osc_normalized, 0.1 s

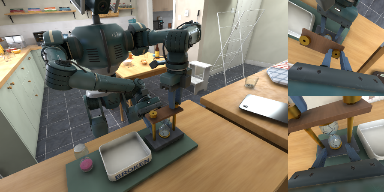R 501 91 47, 83 8 -55, 9 -100 0, 60. L 528 140 160, 0 0 -100, -30 95 0, 26. Base. Camera 875 -125 437, -80 34 -49, 42 90 -7

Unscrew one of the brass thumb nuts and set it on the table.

[0.000, 0.000, 0.000, 0.000, 0.000, 0.000, -0.09, 0.000, 0.000, 0.000, 0.002, 0.002, 0.362, 0.61, 0.000, 0.000, 0.000]
